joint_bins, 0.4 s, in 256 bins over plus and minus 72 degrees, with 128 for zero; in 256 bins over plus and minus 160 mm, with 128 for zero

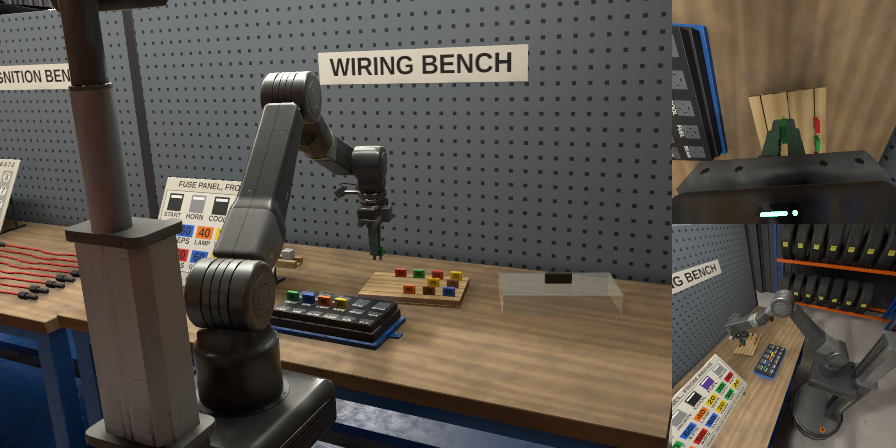R joints -10 55 58 0 66 92, 703 45 114, 1 0 -100, 99 13 1, 8. Torso joints 541. Base. Camera -799 -688 659, 84 47 -27, 47 -88 -6

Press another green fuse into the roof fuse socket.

130 110 163 128 110 132 0 128 128 128 128
